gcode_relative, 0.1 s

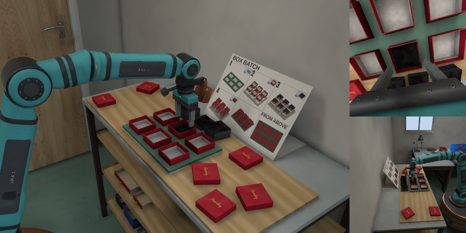R 788 158 87, -1 1 -100, -22 97 1, 83. Camera 348 -932 780, 30 81 -50, 94 -34 0

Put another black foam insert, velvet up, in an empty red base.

G91 G1 X20.8 Y8.7 Z0.8 A0.0 B0.0 C-0.4 S87.4
